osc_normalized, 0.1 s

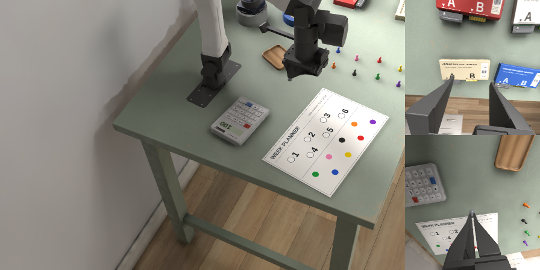R 285 -244 94, 2 0 -100, 0 100 0, 6. L 400 294 115, -4 1 -100, 0 100 1, 75. Camera 771 -1093 1087, -45 44 -78, 80 58 -13

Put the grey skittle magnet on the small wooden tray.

[-0.108, 0.103, -0.006, -0.007, 0.003, 0.000, 0.95, 0.000, 0.000, 0.000, 0.000, 0.000, 0.000, -1.00]
